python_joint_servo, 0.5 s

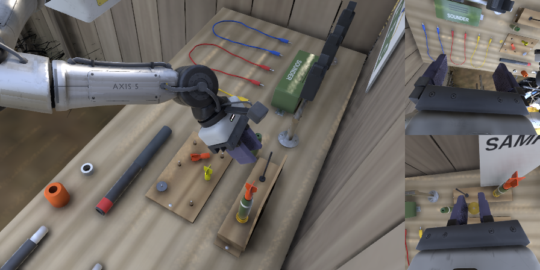R joints 105 55 -116 104 54 -47 -116, 634 -306 166, 70 5 -71, 8 -100 0, 24. L joints 113 9 -93 65 110 -101 57, 583 14 367, 0 0 -100, 0 -100 0, 94. Torso joints 315. Base. Camera 718 -657 676, -28 53 -80, 87 50 2
right.servo_j([1.831, 0.957, -2.021, 1.821, 0.944, -0.812, -2.028])
right.gripper.move(0.024)
left.servo_j([1.977, 0.162, -1.617, 1.130, 1.928, -1.758, 0.992])
left.gripper.move(0.094)
torso.move(0.315)
base.move(0.000, 0.000, 0.000)

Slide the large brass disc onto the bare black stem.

right.servo_j([1.833, 0.837, -2.024, 1.625, 1.257, -0.625, -2.457])
right.gripper.move(0.015)
